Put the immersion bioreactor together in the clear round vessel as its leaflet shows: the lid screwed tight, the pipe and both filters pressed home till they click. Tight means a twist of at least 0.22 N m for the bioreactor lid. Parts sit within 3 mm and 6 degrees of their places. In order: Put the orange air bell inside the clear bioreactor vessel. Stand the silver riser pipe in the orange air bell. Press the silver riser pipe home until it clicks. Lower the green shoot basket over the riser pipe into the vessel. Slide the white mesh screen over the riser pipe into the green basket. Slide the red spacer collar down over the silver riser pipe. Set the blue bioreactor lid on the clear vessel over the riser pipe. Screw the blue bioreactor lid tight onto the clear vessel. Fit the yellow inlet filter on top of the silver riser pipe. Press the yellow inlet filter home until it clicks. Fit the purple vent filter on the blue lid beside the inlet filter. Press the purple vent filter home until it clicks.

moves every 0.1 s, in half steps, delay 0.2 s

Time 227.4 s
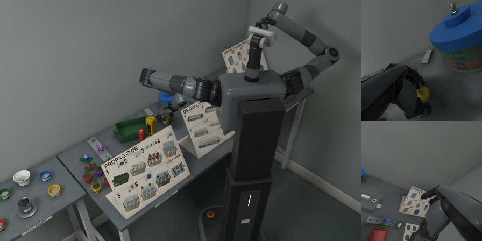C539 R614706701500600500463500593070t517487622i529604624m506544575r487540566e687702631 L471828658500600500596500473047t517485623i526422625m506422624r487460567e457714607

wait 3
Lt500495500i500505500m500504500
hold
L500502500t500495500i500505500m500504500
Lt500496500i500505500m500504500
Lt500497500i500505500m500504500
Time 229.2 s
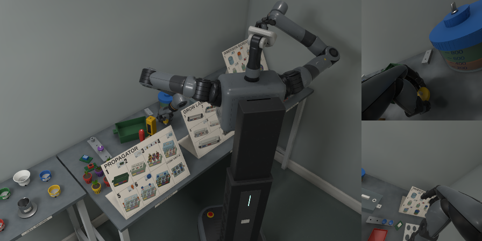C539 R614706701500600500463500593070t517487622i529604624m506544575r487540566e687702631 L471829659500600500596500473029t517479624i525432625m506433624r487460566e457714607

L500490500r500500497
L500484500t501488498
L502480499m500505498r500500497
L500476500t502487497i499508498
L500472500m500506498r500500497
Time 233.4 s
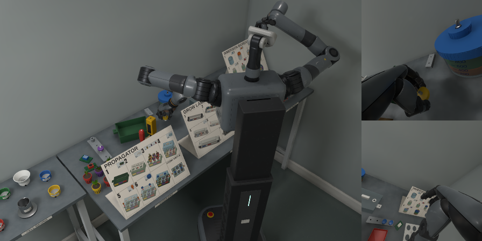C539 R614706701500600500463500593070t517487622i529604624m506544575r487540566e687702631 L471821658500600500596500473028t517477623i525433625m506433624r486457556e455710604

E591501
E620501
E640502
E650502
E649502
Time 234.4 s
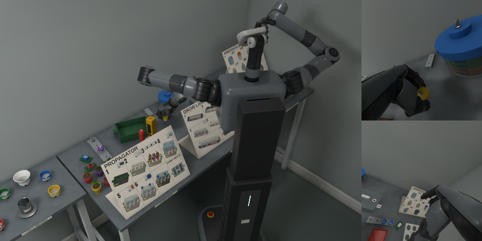C539 R614706701500600500463500593070t517487622i529604624m506544575r487540566e687702631 L471821658500600500596500473028t517477623i525433625m506433624r486457556e455710604

hold
hold
hold
hold
hold
hold
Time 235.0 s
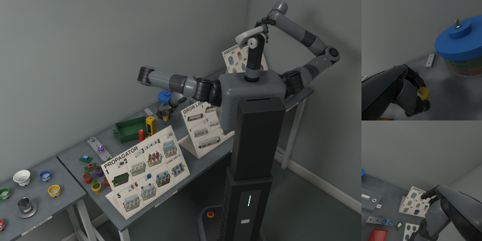C539 R614706701500600500463500593070t517487622i529604624m506544575r487540566e687702631 L471821658500600500596500473028t517477623i525433625m506433624r486457556e455710604

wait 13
L500472500500512500500
L500444500500524500500
L502426501500530500500
L502422507501534498500
L503422522501536498500
L504428538498536499500
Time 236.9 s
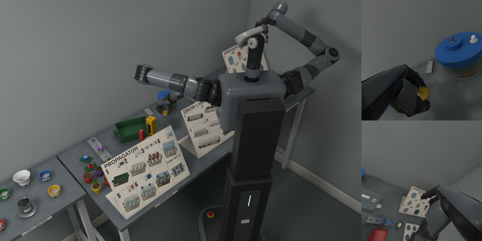C539 R614706701500600500463500593070t517487622i529604624m506544575r487540566e687702631 L471809659500600500590500456028t517477623i525433625m506433624r486457556e453703596

L504442554498534499500
L503452568500534500500
L505460575500534500500e505488516
L506468578500536500500e506492525
L504470576501536498500e508498526
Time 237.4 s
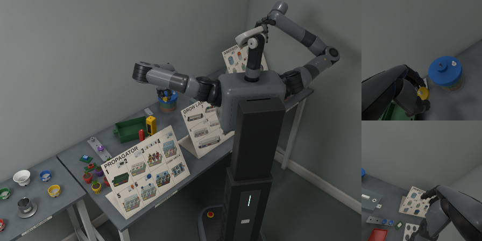C539 R614706701500600500463500593070t517487622i529604624m506544575r487540566e687702631 L472792673501600500570499429028t517477623i525433625m506433624r486457556e452695588

L505470575501534498500
L504470576500534500500
L505478572500532500500
L504506554501524498500
L503530532501514498500
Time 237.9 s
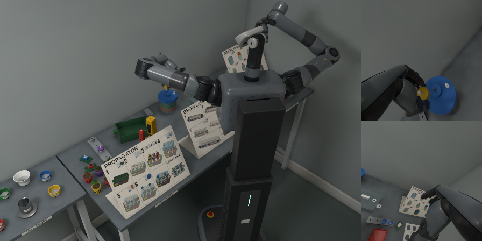C539 R614706701500600500463500593070t517487622i529604624m506544575r487540566e687702631 L474783694501600499543499410028t517477623i525433625m506433624r486457556e454695596

L500526513500506500500
hold
hold
hold
hold
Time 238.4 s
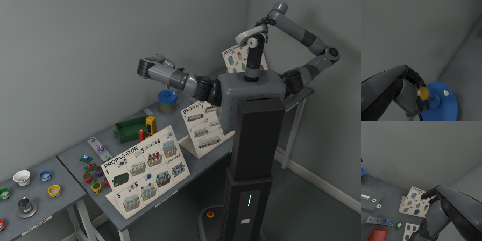C539 R614706701500600500463500593070t517487622i529604624m506544575r487540566e687702631 L474787700502600499534498406028t517477623i525433625m506433624r486457556e456698603

hold
hold
hold
hold
hold
hold
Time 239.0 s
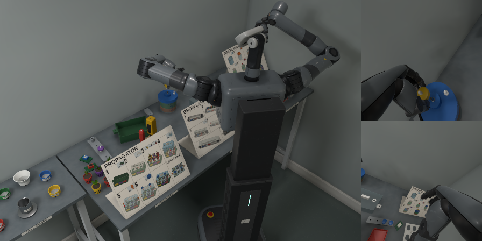C539 R614706701500600500463500593070t517487622i529604624m506544575r487540566e687702631 L474787700502600499534499406028t517477623i525433625m506433624r486457556e456698602

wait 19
L500512503500500503500
L500526503
L500532503500500503500
L502532501
L500528500
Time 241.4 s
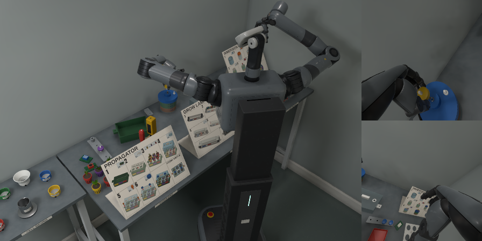C539 R614706701500600500463500593070t517487622i529604624m506544575r487540566e687702631 L474790700500600499535499406028t517477623i525433625m506433624r486457556e456699604

L500522500
hold
hold
hold
L500502500
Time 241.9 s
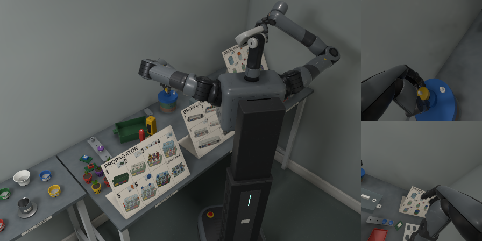C539 R614706701500600500463500593070t517487622i529604624m506544575r487540566e687702631 L474796701500600500535500406028t517478623i525433624m506433624r486457556e457702606

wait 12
Lt501483496i499509498
hold
hold
hold
hold
hold
hold
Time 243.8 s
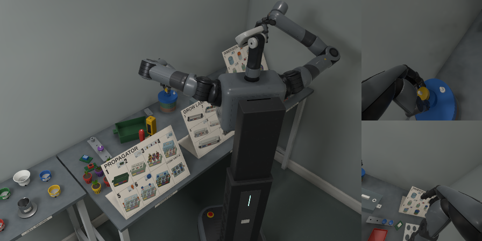C539 R614706701500600500463500593070t517487622i529604624m506544575r487540566e687702631 L474796701500600500535500406028t516477623i525433625m506433624r486457556e457702606

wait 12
Lt503483496m500507497
hold
hold
hold
hold
hold
hold
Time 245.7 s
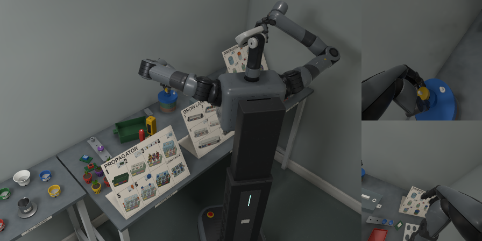C539 R614706701500600500463500593070t517487622i529604624m506544575r487540566e687702631 L474796701500600499534500406028t517477623i525433625m506433624r486457556e457702606

Lt501492499i500504499m500503499
Lt500501500i500499500m500499500
hold
Lt500502500i500498500m500498500
Lt500502500i500498500m500498500
L500502500t500503500i500497500m500497500
Lt500505500i501493500m500493500r500502504
Lt500503500r500501505
Lm500495501r500501505
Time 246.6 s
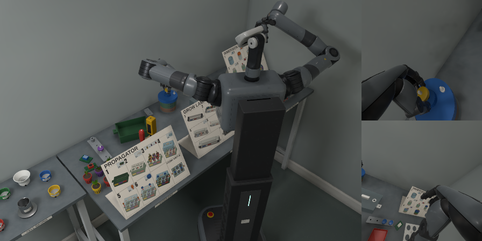C539 R614706701500600500463500593070t517487622i529604624m506544575r487540566e687702631 L474797701500600499535499406035t517481623i526429625m506430624r486457556e457702606

Lr500501506
L500494500r500501505
L500486500m500499500r500501504
L500476500r500501502
L498470499501500498500
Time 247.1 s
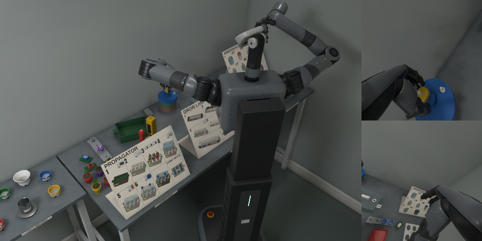C539 R614706701500600500463500593070t517487622i529604624m506544575r487540566e687702631 L474796701500600499534500406044t517484623i526423625m506423625r487459565e457702606

L498476499r500500501
L498486496
L498494496
hold
hold
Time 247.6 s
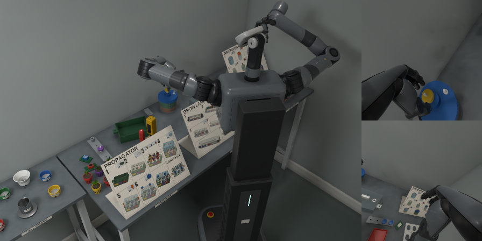C539 R614706701500600500463500593070t517487622i529604624m506544575r487540566e687702631 L474790700500600500534500406044t517484623i526423625m506423625r487460567e456699603

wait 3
Lt500495500i500505500m500505500
Lt500489500i499511500m500511500
Lt500488500i499512500m500512500
Lt500489500i499513500m500512500
Lt500491500i499506500m500506500
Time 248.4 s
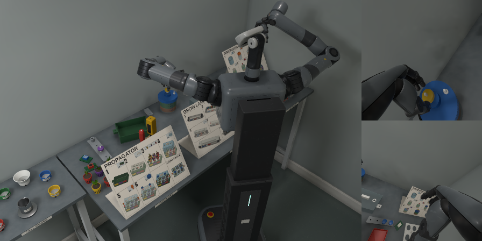C539 R614706701500600500463500593070t517487622i529604624m506544575r487540566e687702631 L474790700500600500534500406031t517478624i526430625m506430625r487460567e456699603

Lt500498500i500505500m500506500
Lt500497500
Li500503499m500502499
Lt501493498i500505498m500503498r500500498
Lt500499500i500501500m500501500r500501500
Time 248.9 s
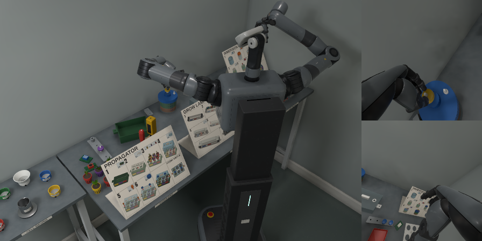C539 R614706701500600500463500593070t517487622i529604624m506544575r487540566e687702631 L474790700500600500534500406012t517469624i525440625m506440625r487460567e456699603

L500500500t500495499i500502500m500503500r500500499
L500504500t501491497i500503499m500504498r500500497
L500508500t500501500i500498500m500499500r500500501
L500508500t500504501m500497501
L500508500t499506502
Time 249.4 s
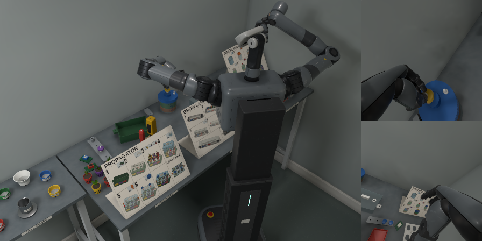C539 R614706701500600500463500593070t517487622i529604624m506544575r487540566e687702631 L474791700500600500534500406001t517461622i524444624m506444623r487460564e456699603

hold
Lt500501501
Lt500499500i500499501
hold
Lm500498501
Li500498501
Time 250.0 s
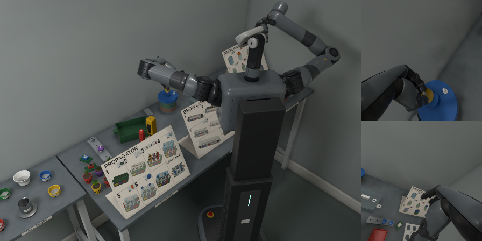C539 R614706701500600500463500593070t517487622i529604624m506544575r487540566e687702631 L474792700500600500535500406009t517467624i525441624m506441624r487460567e456700604

hold
hold
hold
L500504500i500498500
hold
hold
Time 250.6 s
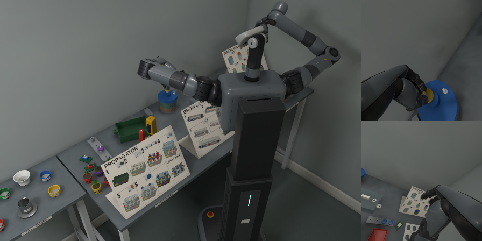C539 R614706701500600500463500593070t517487622i529604624m506544575r487540566e687702631 L474792700500600500535500406009t517466624i525441625m506441625r487460567e456700604

Li500498500
hold
hold
Li500498501
hold
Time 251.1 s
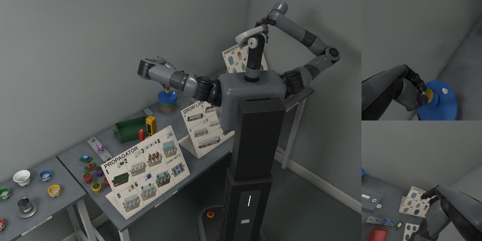C539 R614706701500600500463500593070t517487622i529604624m506544575r487540566e687702631 L474792700500600500535500406009t517466624i525440624m506441625r487460567e456700604

hold
hold
Lm500498501
hold
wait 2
Lm500498500
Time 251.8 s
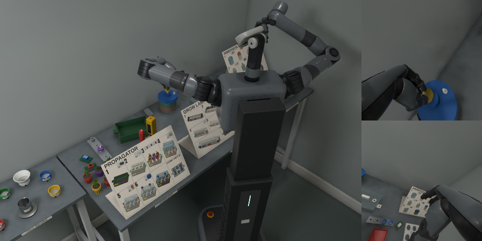C539 R614706701500600500463500593070t517487622i529604624m506544575r487540566e687702631 L474792700500600500535500406009t517466624i525440625m506440625r487460567e456700604

hold
hold
hold
hold
Li500499500m500500501
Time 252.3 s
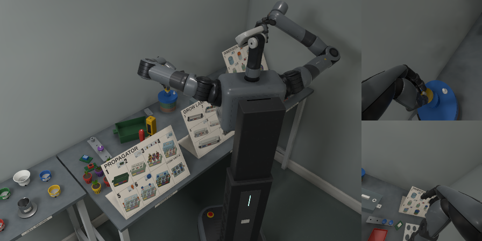C539 R614706701500600500463500593070t517487622i529604624m506544575r487540566e687702631 L474792700500600500534500406010t517466624i525440625m506439624r487460567e456700604

Lt500497500i500503500m500503500
Lt500495500i500505500m500505500
L498506499t500497500m500505500
Lt500500499i499506500m500505500
Li500501500m500505500
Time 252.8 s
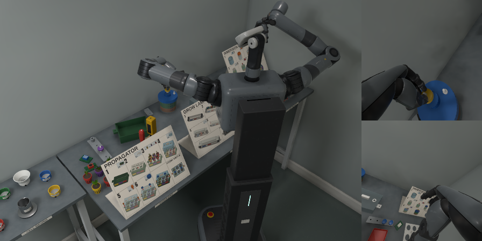C539 R614706701500600500463500593070t517487622i529604624m506544575r487540566e687702631 L474792700500600500534500406006t516465624i524443625m506442625r487460567e456700604

Lt501496499i500502499m500501499
Lt501490498i500503498m500501498r500500498
L500506497t501490498r500500497
hold
Lr500500497
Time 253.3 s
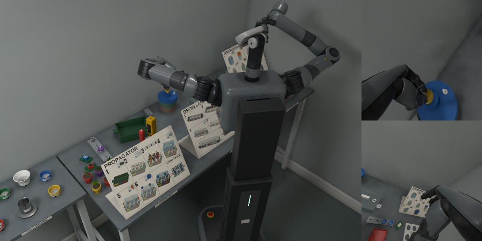C539 R614706701500600500463500593070t517487622i529604624m506544575r487540566e687702631 L474792700500600500534500406002t516464623i524444625m506447623r487460566e456700604

Lt501493498
hold
Lr500499498
hold
hold
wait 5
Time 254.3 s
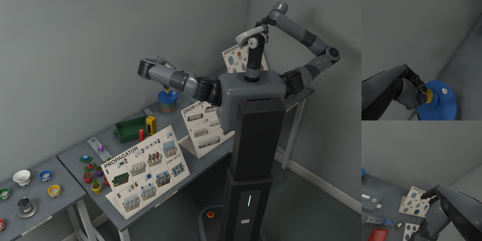C539 R614705700500600500463500593070t517487622i529604624m506544575r487540566e687702631 L474792700500600500534500406001t516463623i524444625m506447623r487459561e456700604

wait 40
L497516500
L496528502
L496538502
L493546502e508508519
L489554504e508510519
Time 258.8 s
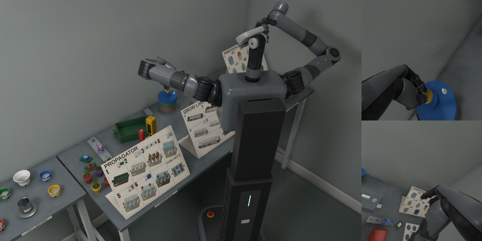C539 R615705700500600500463500593070t517487622i529604624m506544575r487540566e687702631 L474792700501600501534501406001t515463623i524445624m506447623r487459561e457700604

L489560504e505520514
L488562503
L492512514498500499500
hold
hold
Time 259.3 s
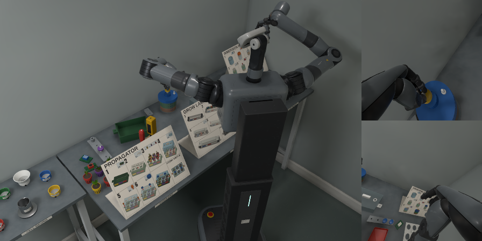C539 R615705698499600501463499593070t517487622i529604624m506544575r487540566e687702631 L475792700501600501534500406000t513463623i524445624m506447623r487459561e457700606

Lt503493498m500501500
R502498497 L498514493t503492498i500504499r500499499
L496512495t503492498i500506498m500502500r500499498
R495502504 Lm500502499
L495510491498500503500t502492498m500503499r500499498
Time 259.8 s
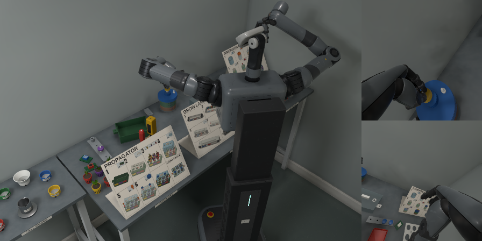C539 R615705700500600500463500593070t517487622i529604624m506544575r487540566e687702631 L474792702501600501534501406000t515460623i524444625m506447623r487459561e457700606

R496502502 L493508482496500505500t502491497i499507498r500499498
L493508482r500499498
hold
hold
hold
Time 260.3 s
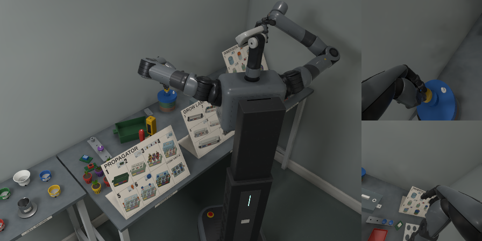C539 R614706701500600500463500593070t517487622i529604624m506544575r487540566e687702631 L474792700500600501534501406000t515459623i524444625m506449623r486457557e457699604

R499500502
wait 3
Li499508497r500500499
hold
L498510496
hold
hold
R500500500
hold
L498508496
hold
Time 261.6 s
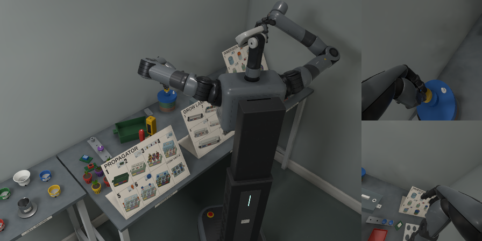C539 R614706701500600500463500593070t517487622i529604624m506544575r487540566e687702631 L474792700500600501535501406000t515459623i524444625m506449622r486457556e457699604

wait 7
Lt501492497i499509497m500500501
hold
hold
L496508495
hold
Lt502494498i499507497
L496506495t501498499i500503499
L496502495t500501500i500499500
L498500496t500501500i500499500m500498500
L497498498t500502500i500498500m500497500
R498500499 L498490499t500503500i500498500m500497500
